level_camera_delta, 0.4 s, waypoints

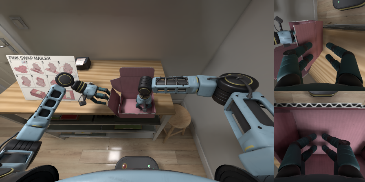R 43 528 317, 1 99 10, -100 1 0, 12, tips 19 -14 131, 19 14 131, -19 14 131, -19 -14 131. L -179 449 315, 69 72 3, -72 69 5, 34, tips 19 25 131, 19 -25 131, -19 -25 131, -19 26 131. Base. Head 0 50. Camera 548, 0 77 64, 100 0 0

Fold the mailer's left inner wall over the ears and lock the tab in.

R498512498501501501507t501503501i500510504m500500500r500500500 L554486500500498527499i500500500m500500500r500500500 B500500500
